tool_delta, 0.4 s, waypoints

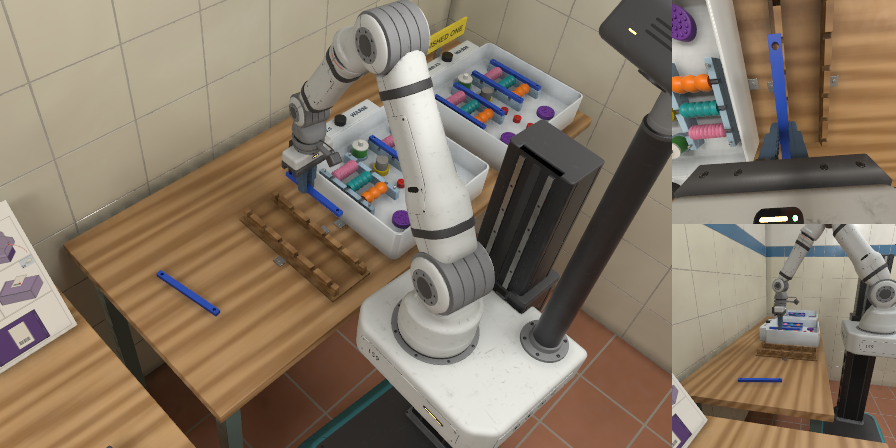R 6 1117 1100, 0 100 -1, -71 -1 -70, 13. Base. Camera 1255, 5 75 66, 100 -7 0

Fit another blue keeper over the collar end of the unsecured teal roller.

R496352500501500500487 B500500500
